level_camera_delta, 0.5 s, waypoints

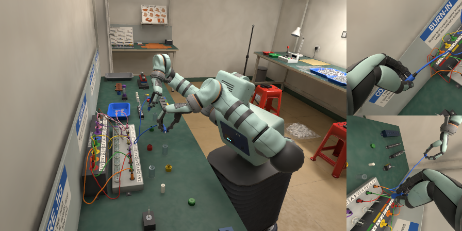R -81 429 954, -45 88 -16, 30 -2 -95, 4, tips 13 30 105, 20 46 105, 5 49 105. L -8 398 695, -32 94 -8, 94 33 9, 7, tips 12 -29 104, 20 -49 105, 5 -49 105. Base. Camera 747, 2 45 89, 100 -5 0

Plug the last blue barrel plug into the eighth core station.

R382562510499516496496t500512496i499498499m499493497 L441503492508484544493t501484494i498509497m500508496 B500500500
